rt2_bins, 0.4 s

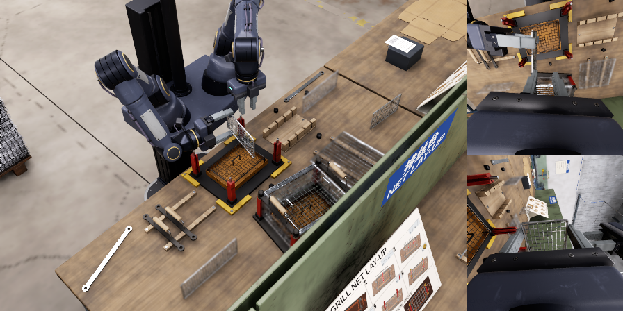R 367 -111 250, 26 96 0, 0 0 100, 90. L 430 -89 345, 0 0 -100, 26 97 0, 30. Base. Camera 1244 -926 1430, -48 46 -75, 71 70 -4

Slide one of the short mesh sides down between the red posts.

0 128 128 128 128 127 128 68 127 125 126 128 128 128 186 128 128 128
